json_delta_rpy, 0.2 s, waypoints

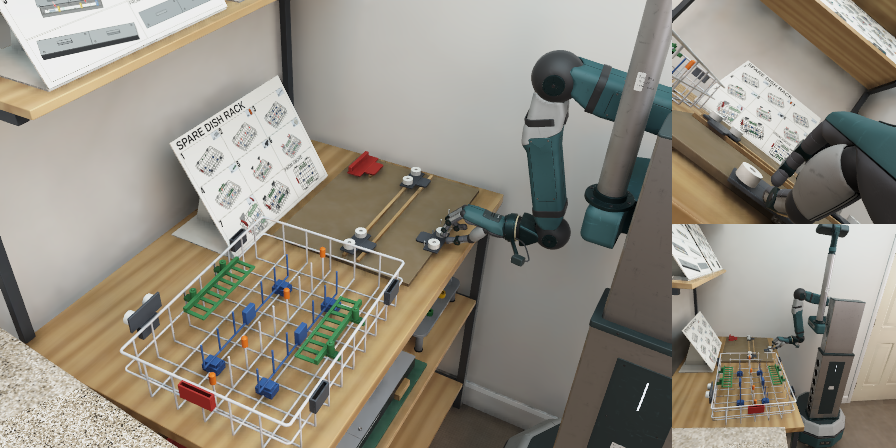R -27 497 39, -14 68 -72, -3 72 69, 0, tips 16 37 123, 17 55 123, 6 44 73. Base. Camera -1249 30 998, 69 43 -58, 54 -84 0

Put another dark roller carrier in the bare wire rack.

{"arm": {"rotation": {"roll": 0.0, "pitch": 0.0, "yaw": -0.1}, "grip": 0.02, "thumb": {"thumb_x": -1.0, "thumb_y": -5.0, "thumb_z": 2.0}, "index": {"index_x": -1.0, "index_y": 7.0, "index_z": 2.0}, "middle": {"middle_x": 0.0, "middle_y": 0.0, "middle_z": 1.0}}}
